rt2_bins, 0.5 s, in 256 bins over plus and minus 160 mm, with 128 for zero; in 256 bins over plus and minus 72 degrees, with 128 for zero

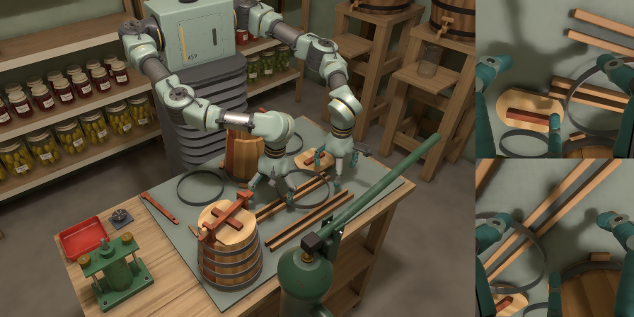R 618 -36 73, -1 -4 -100, -92 -38 2, 109, tips 0 -63 146, 54 31 147, -54 31 147. L 648 191 73, 1 3 -100, 79 -61 -2, 109, tips 0 63 147, 54 -31 147, -54 -31 147. Base. Camera 1245 -475 856, -67 35 -65, 49 87 -4

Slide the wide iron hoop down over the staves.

0 128 128 126 128 128 128 59 128 128 128 128 128 128 128 128 128 128 127 126 128 128 128 59 128 128 128 128 128 128 128 128 128 128 128 128
